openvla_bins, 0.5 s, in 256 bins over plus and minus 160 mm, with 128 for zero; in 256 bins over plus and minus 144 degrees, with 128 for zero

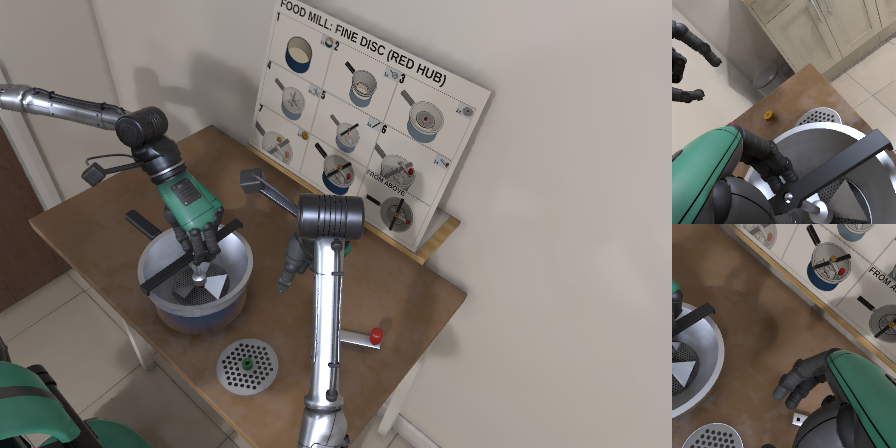R -67 75 718, -42 71 56, 32 -47 83, 40, tips 15 19 124, 24 74 125, 7 74 126, -10 40 66, -22 39 60. L -244 47 823, -9 71 70, -77 -50 40, 20, tips 16 -29 124, 24 -64 125, 6 -64 125, -10 -42 56, -22 -42 51. Base. Camera 804, 10 -67 -74

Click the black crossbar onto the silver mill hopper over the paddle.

128 128 128 128 128 128 106 128 128 128 128 128 128 128 128 128 128 128 128 128 128 128 127 141 142 128 128 128 13 127 128 128 127 130 127 128 128 128 128 128 128 128 128 128 128 128 128
